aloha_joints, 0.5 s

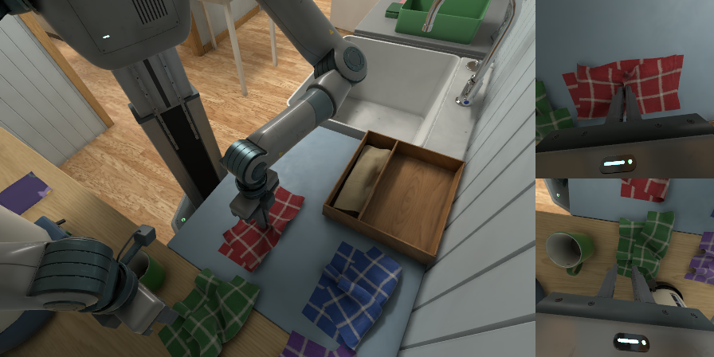R joints 80 43 -105 103 -103 71 -50, 571 -246 108, -1 0 -100, 92 38 -1, 31. L joints 48 21 -81 103 50 -92 100, 478 38 14, 0 1 -100, -37 93 1, 7. Torso joints 880. Base. Camera 802 -78 669, -54 25 -81, 55 83 -11
[0.841, 0.364, -1.409, 1.798, 0.881, -1.605, 1.749, 0.05, 1.388, 0.758, -1.825, 1.798, -1.793, 1.236, -0.870, 0.24, 0.880, 0.000, 0.000, 0.000]

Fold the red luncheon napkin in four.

[0.840, 0.364, -1.409, 1.796, 0.881, -1.604, 1.748, 0.08, 1.388, 0.758, -1.825, 1.798, -1.793, 1.236, -0.870, 0.24, 0.880, 0.000, 0.000, 0.000]
